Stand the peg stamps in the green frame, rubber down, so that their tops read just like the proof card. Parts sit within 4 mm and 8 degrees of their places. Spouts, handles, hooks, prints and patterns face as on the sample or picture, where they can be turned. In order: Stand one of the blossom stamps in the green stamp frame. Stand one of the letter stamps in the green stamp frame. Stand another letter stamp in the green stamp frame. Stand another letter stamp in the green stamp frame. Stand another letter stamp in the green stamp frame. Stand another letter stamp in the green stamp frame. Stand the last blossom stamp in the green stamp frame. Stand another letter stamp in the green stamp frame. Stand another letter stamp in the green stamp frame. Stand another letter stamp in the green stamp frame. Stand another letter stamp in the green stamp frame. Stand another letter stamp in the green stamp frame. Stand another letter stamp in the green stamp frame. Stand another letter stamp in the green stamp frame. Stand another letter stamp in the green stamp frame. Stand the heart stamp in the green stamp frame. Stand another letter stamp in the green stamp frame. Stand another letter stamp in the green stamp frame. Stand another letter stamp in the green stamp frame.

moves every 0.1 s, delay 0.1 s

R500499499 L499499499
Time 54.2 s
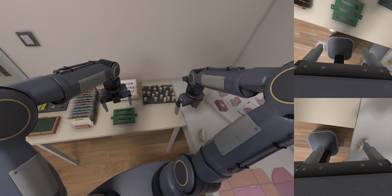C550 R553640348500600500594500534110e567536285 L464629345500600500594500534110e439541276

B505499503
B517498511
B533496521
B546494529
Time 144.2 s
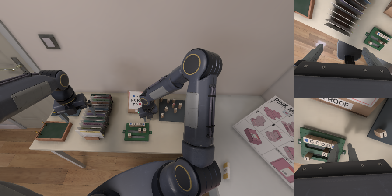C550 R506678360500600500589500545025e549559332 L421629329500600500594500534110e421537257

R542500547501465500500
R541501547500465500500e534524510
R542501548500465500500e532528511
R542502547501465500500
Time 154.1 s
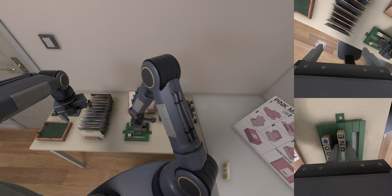C550 R488688340500600500497500400025e510557322 L422629329500600500594500534110e421537258

R500498500
R500494500
R500489499
R501484499
R504482502500498500500
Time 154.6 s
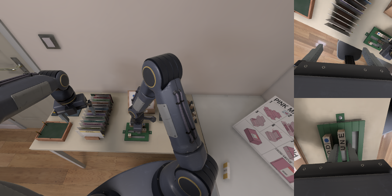C550 R487685340500600500497500400025e512554320 L422629329500600500594500534110e421537258

R509482506500496500500
R518486512500491500500
R530492520500485500500
R540497527500480500500e540503516
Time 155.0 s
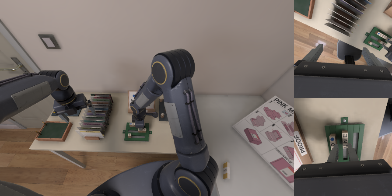C550 R493679344500600500508500400025e522551321 L422629329500600500594500534110e421537258

R545500531500477500500e544506518
R548501533500475500500e544509516
R547502533501475500500e542510514
R544503530501477500500e537511511
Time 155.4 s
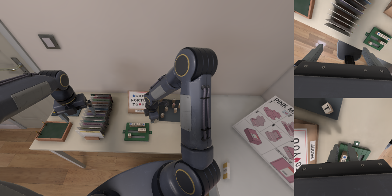C550 R512679358500600499541500409025e541554327 L421629329500600500594500534110e421537257

R540503527500479500500e531512509
R530503521500484500500e523510507
R518502512500491500500e513507505
R507501505501496500500e505504503
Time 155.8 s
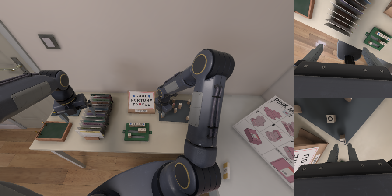C550 R527681368500600500563500423025e551558330 L421629329500600500594500534110e421537257

hold
R500499499
hold
hold
R500503499
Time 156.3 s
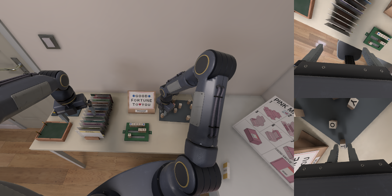C550 R528681369500600500565500424025e552558330 L421629329500600500594500534110e421537258

R500508499
R500512499
R500513499
R500511499
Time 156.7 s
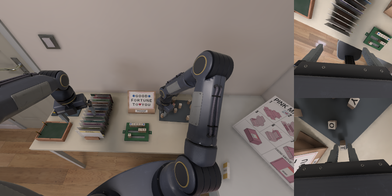C550 R528685369500600500565500424025e551561333 L421629329500600500594500534110e421537258

R500508499
hold
R500501499
hold
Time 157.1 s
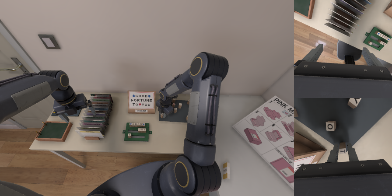C550 R528688369500600500565500424025e550562334 L421629329500600500594500534110e421537257

hold
R500499499500500500475
hold
hold
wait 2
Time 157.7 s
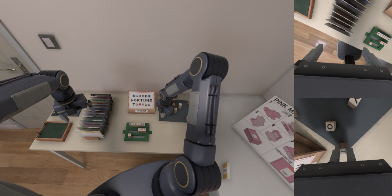C550 R528688369500600500565500424016e550562334 L421629329500600500594500534110e421537257

hold
R500498499
R500493499
R500486499
R500477499
R499470499500498499500
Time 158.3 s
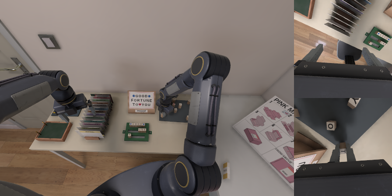C550 R528684369500600500565500424016e551559331 L421629329500600500594500534110e421537257

R495470497500493499500
R490474493499486500500
R482483488499473500500
R475491483500461500500
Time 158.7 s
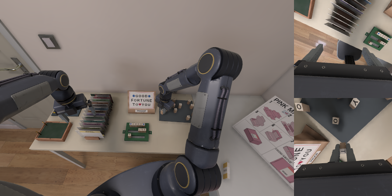C550 R525672367500600500576500435016e552553325 L421629329500600500594500534110e421537258

R470497480500455500500e499501501
R468499479500452500500e499504504
R468499479500452500500
R467499479500451501500
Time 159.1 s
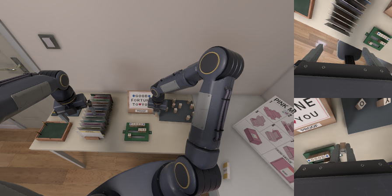C550 R512671359501600500600499496016e551553326 L421629329500600500594500534110e421537258

R467499479500451501500
R468500479500451500500
R468500478500451500500
R468500478500451500500
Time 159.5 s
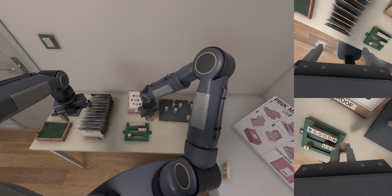C550 R498671351500600500577500564016e547556329 L421629329500600500594500534110e421537258

R469499480500452500500
R471499481500455500500e488512512
R477502485500465500500
R485506489500476501500
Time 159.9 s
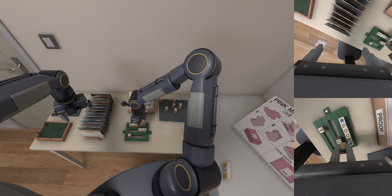C550 R486671342500600500520500598016e542560333 L422629329500600500594500534110e421537258

R492512494500487501500
R497518497500495500500
R499522499
R501523499
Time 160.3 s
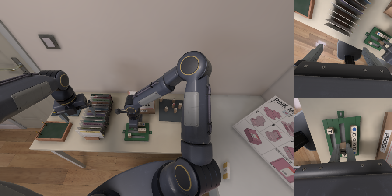C550 R482677340500600500502500600016e537564337 L422629329500600500594500534110e421537258

R501518499
R501512499
hold
R500501500
